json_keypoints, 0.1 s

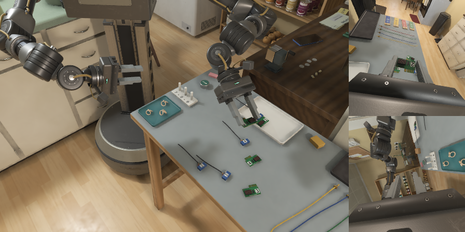R 479 191 1023, -48 84 -25, 12 -22 -97, 32. L 596 539 973, 74 45 -50, 55 -83 7, 49. Camera 1165 385 1572, -68 -8 -73, -10 99 -1
{"right": {"points": [537.1, 90.5, 1052.9, 476.1, 197.0, 1048.2, 482.5, 185.7, 997.8]}, "left": {"points": [507.4, 485.5, 1032.7, 615.3, 510.7, 975.2, 577.5, 568.2, 970.7]}}

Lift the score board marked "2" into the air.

{"right": {"points": [537.0, 90.4, 1053.0, 476.0, 196.9, 1048.3, 482.4, 185.6, 997.8]}, "left": {"points": [484.8, 463.2, 1046.6, 595.1, 472.8, 991.6, 572.2, 527.2, 987.1]}}
